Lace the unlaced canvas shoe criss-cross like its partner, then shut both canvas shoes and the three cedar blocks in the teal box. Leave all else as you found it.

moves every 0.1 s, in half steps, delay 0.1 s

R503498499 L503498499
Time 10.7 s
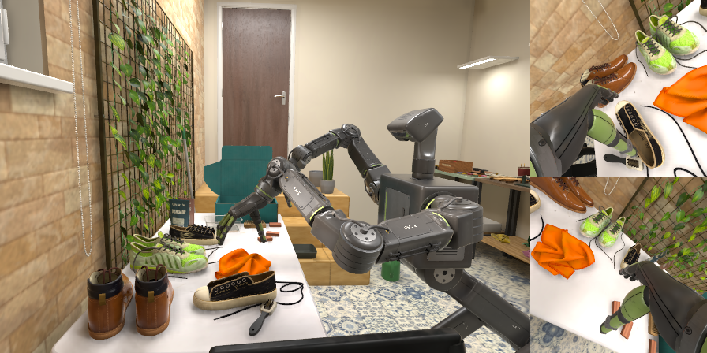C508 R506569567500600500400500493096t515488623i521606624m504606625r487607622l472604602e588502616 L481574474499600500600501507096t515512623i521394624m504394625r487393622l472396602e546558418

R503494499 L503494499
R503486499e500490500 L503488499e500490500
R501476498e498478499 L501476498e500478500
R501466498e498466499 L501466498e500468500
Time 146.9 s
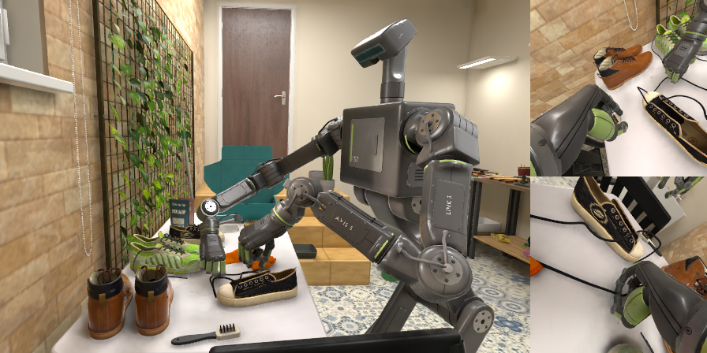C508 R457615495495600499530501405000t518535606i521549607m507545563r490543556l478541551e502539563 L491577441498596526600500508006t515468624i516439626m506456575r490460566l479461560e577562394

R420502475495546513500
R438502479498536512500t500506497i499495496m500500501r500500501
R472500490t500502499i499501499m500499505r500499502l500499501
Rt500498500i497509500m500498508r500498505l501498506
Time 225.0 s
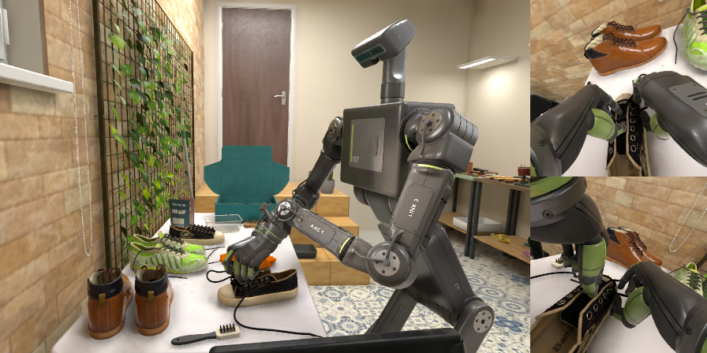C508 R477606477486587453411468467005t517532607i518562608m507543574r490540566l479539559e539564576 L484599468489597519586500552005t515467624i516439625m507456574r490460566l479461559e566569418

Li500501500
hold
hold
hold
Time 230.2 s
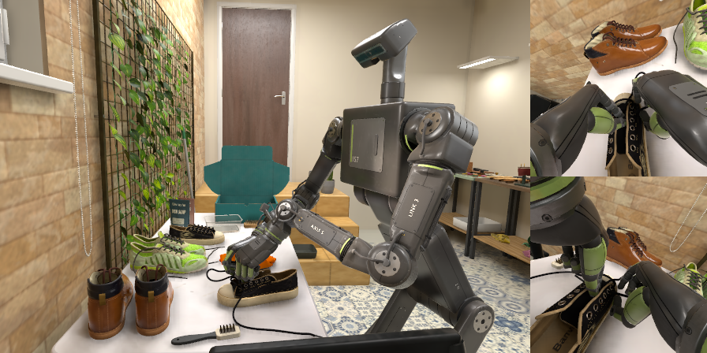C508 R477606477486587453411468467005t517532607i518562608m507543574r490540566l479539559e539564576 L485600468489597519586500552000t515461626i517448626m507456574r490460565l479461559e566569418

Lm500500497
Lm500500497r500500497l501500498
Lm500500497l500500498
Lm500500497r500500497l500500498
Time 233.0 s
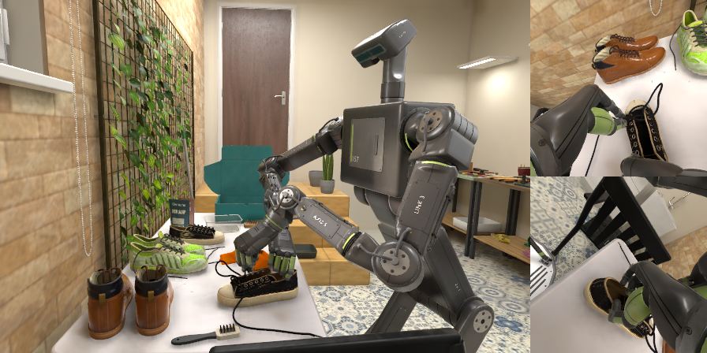C508 R508602473483598495525499403016t516525605i517569606m507543574r490540566l479539559e503536571 L485588461490597521591500542000t515463626i517449625m507455563r490457556l478458551e565565409

Ri500501502 Ll501500500
Rt501499502i499501502
L505492491
Rt501499502i499502502 L512476477501502496500
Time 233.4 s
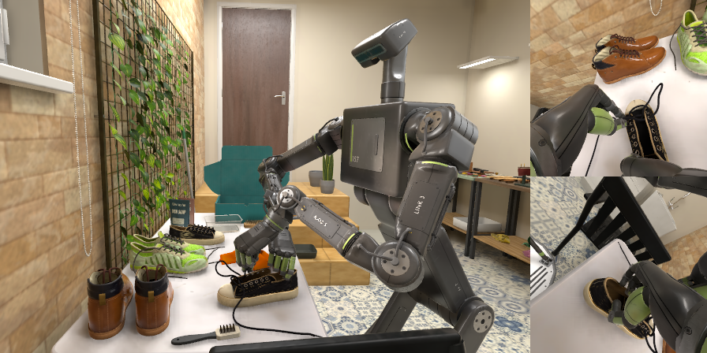C508 R508602473483598495525499403016t516525606i517569607m507543574r490540566l479539559e503536571 L485588460491597521591500542000t515463626i517449625m507455563r490457556l478458551e565565409

Ri499502502 L517464463503502491500
L519458458503502491500
Ri499502503 L519458458505502491500
Rt501499502i499503503 L518460460503502491500
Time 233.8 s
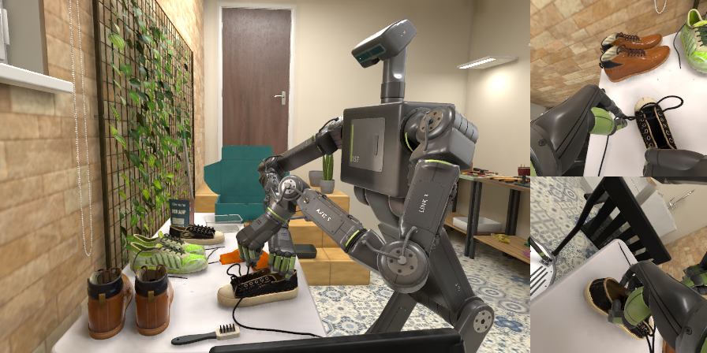C508 R508602473483598495525499403016t516524606i517568607m507543574r490540566l479539559e503536571 L488581453496597523591494541000t515463626i517449625m507455563r490457556l478458551e565563404

L518460460503502491500
Rt502499502 L518460460503502491500
L520458460503502491500e494478468
Ri499504502 L520460460503502491500
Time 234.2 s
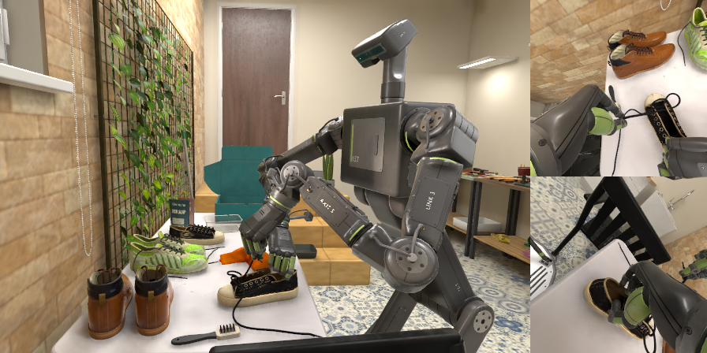C508 R508602473483598495525499403016t517524606i517568607m507543574r490540566l479539559e503536571 L492573444504597525591486539000t515463626i517449625m507455563r490457556l478458551e565560398

L518458460503502491500
Ri499505503 L518460460504502489500
L518460460503502491500e495464458
L518460460503502491500e497448442
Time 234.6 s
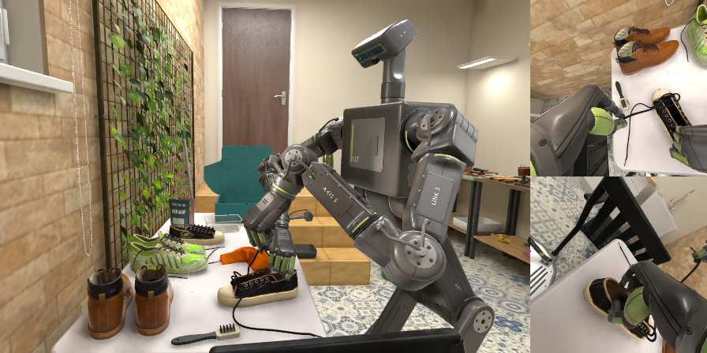C508 R508602473483598495525499403016t517524606i517568607m507543574r490540566l479539559e503536571 L496565436511595528590479538000t515463626i517449625m507455563r490457556l478458551e564555392

Ri499505503 L515466467503502492500e498450449
Ri499506503 L510482482e500474475
Rt502499503
hold
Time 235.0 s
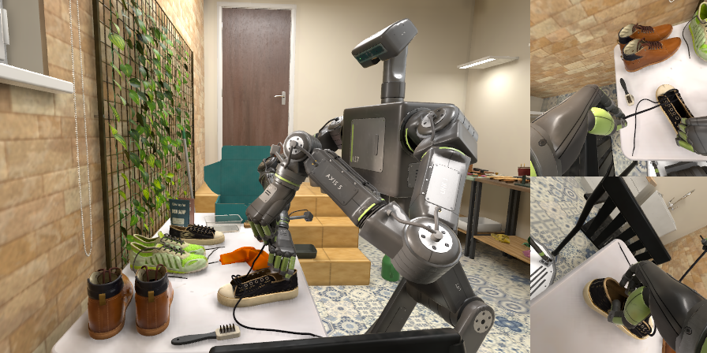C508 R508602473483598495525499403016t517524606i517568608m507543574r490540566l479539559e503536571 L499559430515595529589474537000t515463626i517449626m507455563r490457556l478458551e564547383

L500498500
Ri499506502
hold
Ri499506502
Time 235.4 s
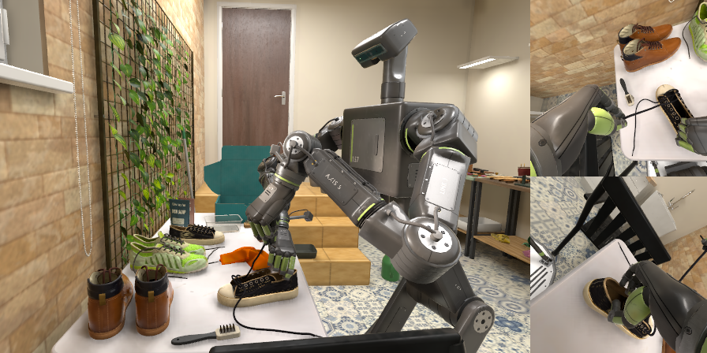C508 R508602473483598495525499403016t517525607i517569608m507543574r490540566l479539559e503536571 L499559431515595529589474537000t515463626i517449626m507455563r490457556l478458551e564547383

Ri499506502 L504492493e501492492
L506486487e504482482
Rt501498502 L508482484e505478479
L508482482e507478479
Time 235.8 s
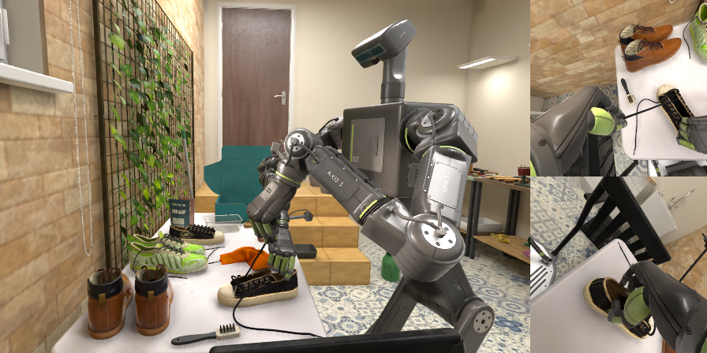C508 R508602473483598495525499403017t517525607i517570608m507543574r490540566l479539559e503536571 L499558429515595529590474537000t515463626i517449626m507455563r490457556l478458551e564545381

L508482482e508478477
L510484484e507478479
L508488490e505486487
Ri499505502
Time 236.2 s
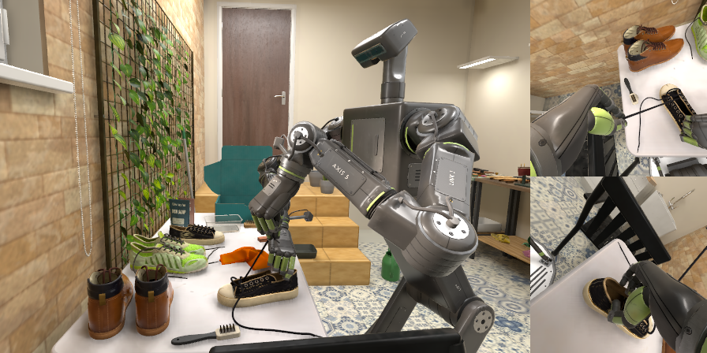C508 R508602473483598495525499403017t517524606i517570608m507543574r490540566l479539559e503536571 L501555426515595529589474537000t515462626i517449626m507455563r490457556l478458551e565540376

Lt501485495i501511496
Lt501483495i501513495
Lt502482494i502515494
Ri499504502 Lt502480493i503516493m500500499
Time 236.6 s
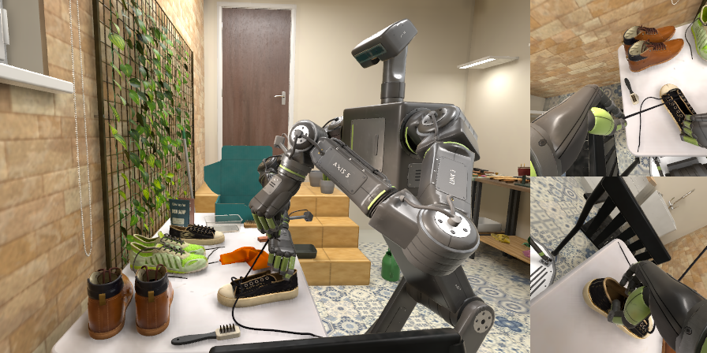C508 R508602473483598495525499403017t517524606i517570608m507543574r490540566l479539559e503536571 L501554425515595529589474537000t514462626i517449625m507455563r490457556l478458551e566540376

Lt502477492i503519492
Lt503476491i504520491
hold
hold
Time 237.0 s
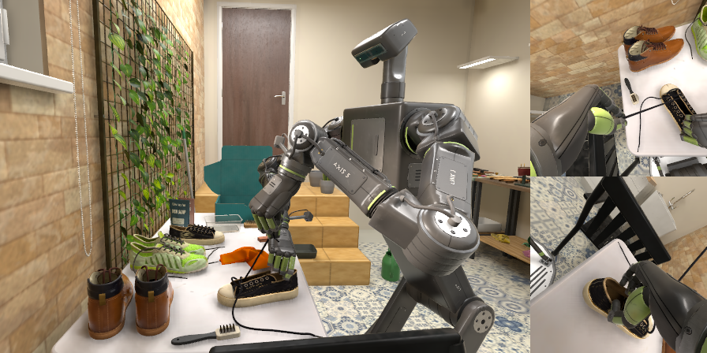C508 R508602473483598495525499403017t517524606i517570608m507543574r490540566l479539559e503536571 L501554425515595529589474537000t515461625i517449626m507455562r490457556l478458551e566540376

hold
hold
Rt500498503
hold
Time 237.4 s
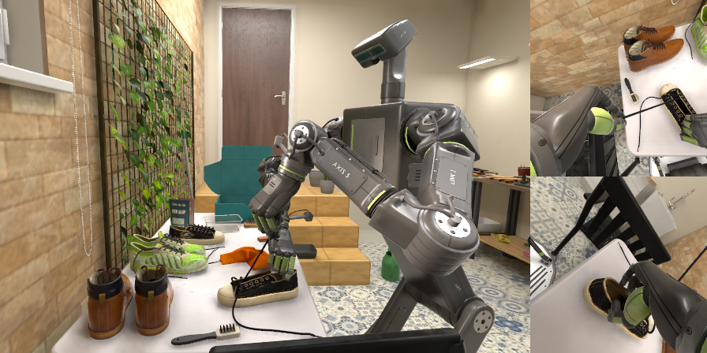C508 R508602473483598495525499403017t517524606i517570608m507543574r490540566l479539559e503536571 L501554425516595529589474537000t514461625i517449626m507455562r490457556l478458551e566540376

hold
hold
hold
Ri499503502
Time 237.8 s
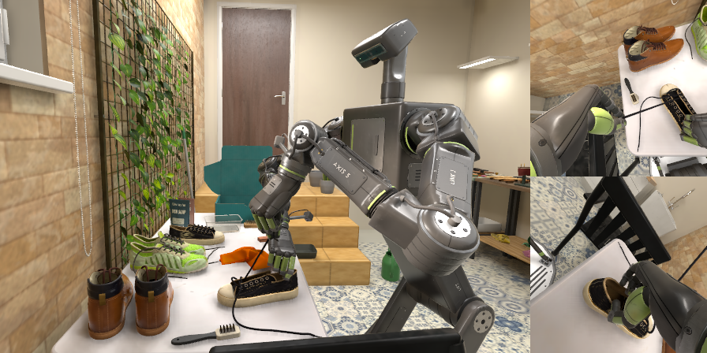C508 R508602473483598495525499403017t517524606i517570608m507543574r490540566l479539559e503536571 L501554425515595529589474537000t514461625i517449626m507455562r490457556l478458551e566540376

hold
hold
hold
hold
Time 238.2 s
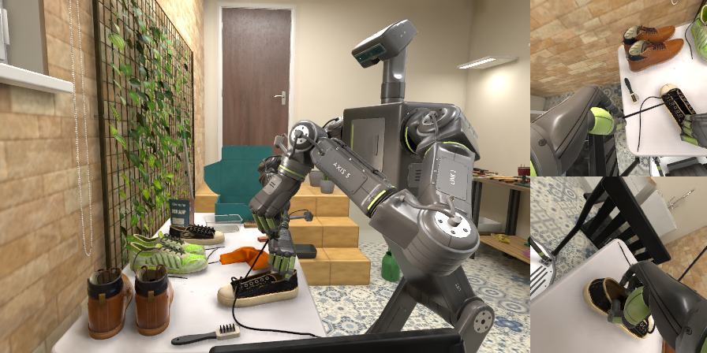C508 R508602473483598495525499403017t517524607i517570608m507543574r490540566l479539559e503536571 L501554425515595529589474537000t514461625i517449626m507455562r490457556l478458551e566540376

hold
hold
hold
hold
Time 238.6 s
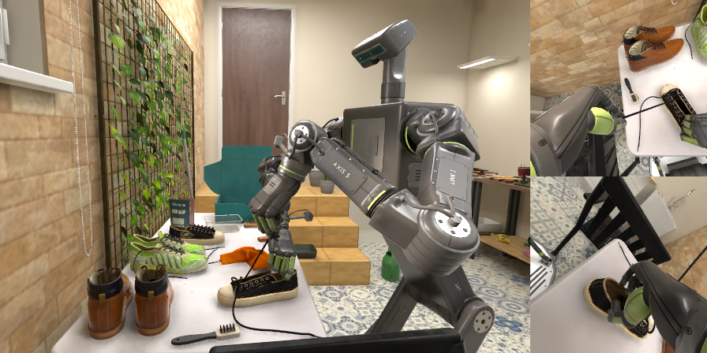C508 R508602473483598495525499403017t517524607i517570608m507543574r490540566l479539559e503536571 L501554425515595529589474537000t514461625i517449626m507455562r490457556l478458551e566540376

Rt500498502
hold
hold
hold
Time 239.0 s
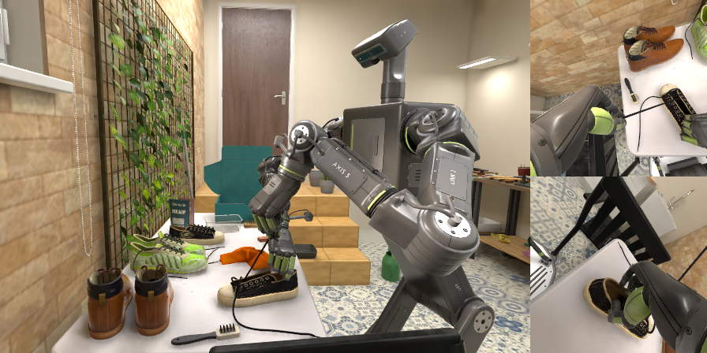C508 R508602473483598495525499403017t517524606i517569608m507543574r490540566l479539559e503536571 L501554425515595529589474537000t514461625i517449626m507455562r490457556l478458551e566540376

hold
Rt500499502
hold
hold
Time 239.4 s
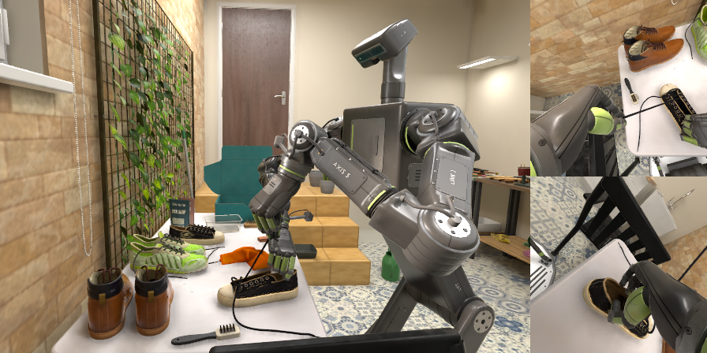C508 R508602473483598495525499403017t517524606i517569608m507543574r490540566l479539559e503536571 L501554425515595529589474537000t514461625i517449626m507455562r490457556l478458551e566540376

hold
hold
hold
L491534520500476513500
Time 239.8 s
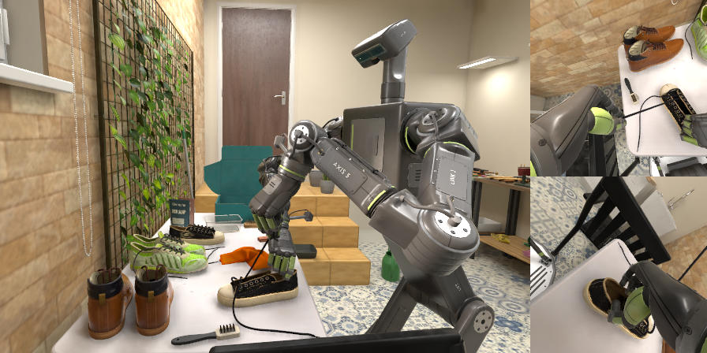C508 R508602473483598495525499403017t517524606i517569608m507543574r490540566l479539559e503536571 L501554425515595529589474537000t514461625i517449626m507455562r490457556l478458551e566540376

L481568542500452525500
Rt500500502 L479582554500444530500
L479582556500442532500
L484582554498442531500
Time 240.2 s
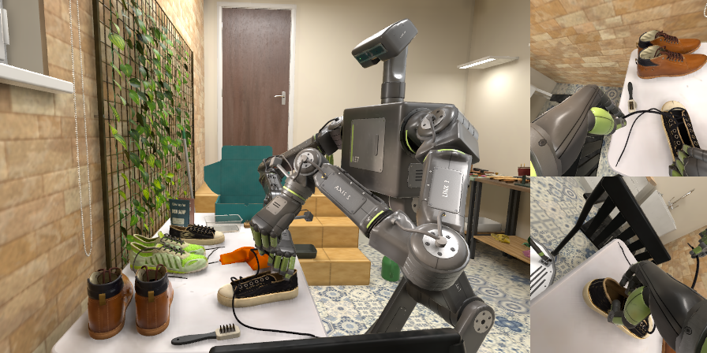C508 R508602473483598495525499403017t517524606i517569608m507543574r490540566l479539559e503536571 L496568434489595530576488564000t514461625i517449626m507455562r490457556l478458551e568549383

R503508503 L492582548499444529500t503478492
R501488511t499500501 L519578530497452520500
R495464520503504499500 L545574511497458509500e541538541
R482452523500522494500t500500499i500500499 L562568498499460504500t502480493i503518492l500500499e547530529
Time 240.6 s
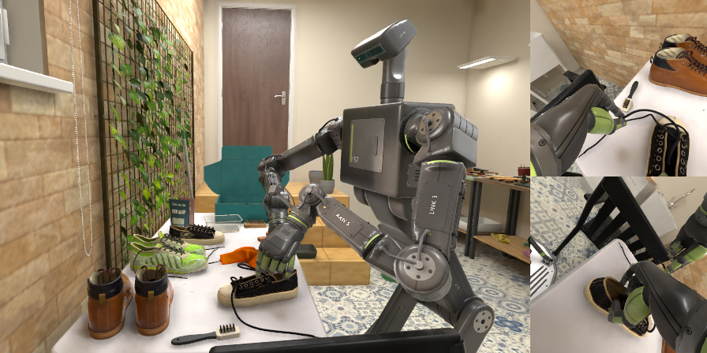C508 R508600474484599496525500403018t517524608i516572610m507543574r490540566l479539559e503535572 L496585442463591520547500588000t514461625i517449626m507455562r490457556l478458551e572564398

R471458524498542487500i501497498 L567564495499464502500t501486495i502513495e550526526
R462468525498554482500 L566560499498472499500t501487496i501512496e550522519
R458472524498558480500 L558554505498484499500i501512496m500500501
R456474523498560480500 L552550509500492500500l500500501
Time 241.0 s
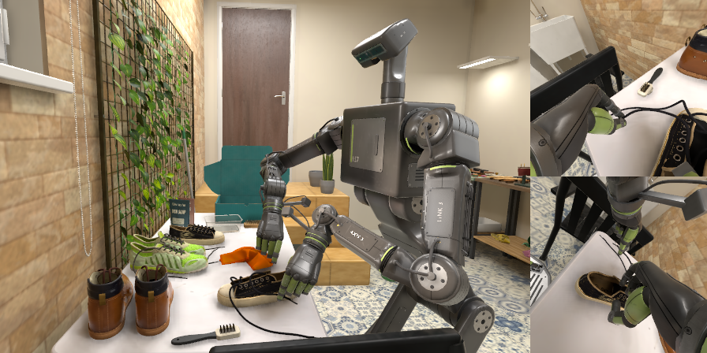C508 R501592480493600498493498400017t517524607i517570608m507543574r490540566l479539559e505532579 L509599442459590511525500597000t514461626i516448626m507455562r490457556l478458551e583569404

R456476523498560480500 L549546512
R456476525496560482500 L545542515
R457476528491560484500 L541536516t502487496i502511496r500500501
R459474528486560485500e518494527 L527522509t501491497i501507497m500501503r500501502l501501502
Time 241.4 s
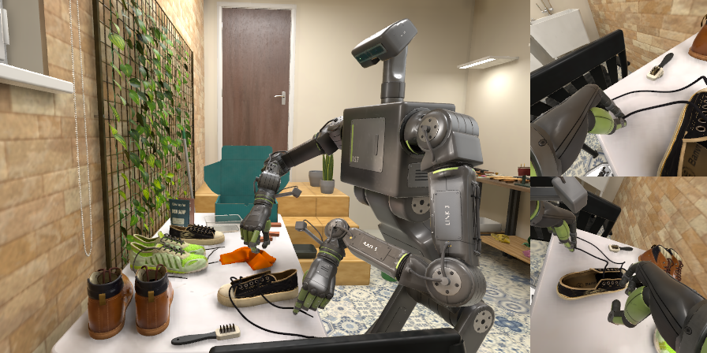C508 R492587485506600495450499413017t517524607i517570608m507543574r490540566l479539559e509532584 L519609445458590510523500597000t514461626i517448626m507455563r490457556l478458551e592571405

R459474526486560485500 L513502505t501500498i500497499m500500506r500502506l501501503e501498496
R460476524486560485500 L516472508t501506499i499492500m500500506r500502508l501502504e504500501
R462478525488556485500 L528448512t501508500i499491500m500500506l501502506e526506517
R478486516492534491500 L535438514t501507500i499492500m499500503r500501504e542512533
